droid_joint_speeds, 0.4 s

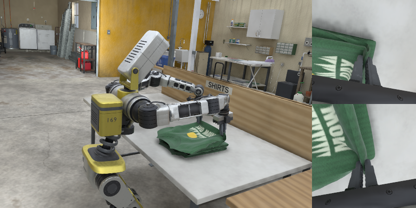R joints 98 11 -106 53 -81 76 -50, 612 -91 906, 17 1 -99, 99 2 17, 7. L joints 103 17 -113 60 -77 73 132, 602 124 906, 17 0 -99, 99 2 17, 7. Torso joints 346. Base. Camera -463 -1200 1465, 47 84 -27, 88 -46 8

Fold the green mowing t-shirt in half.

[-0.10, -0.11, -0.01, -0.24, -0.04, -0.10, -0.10, 0.96, -0.11, -0.08, -0.02, -0.18, -0.06, -0.10, -0.08, 0.95, 0.000, 0.000, 0.000, 0.000]
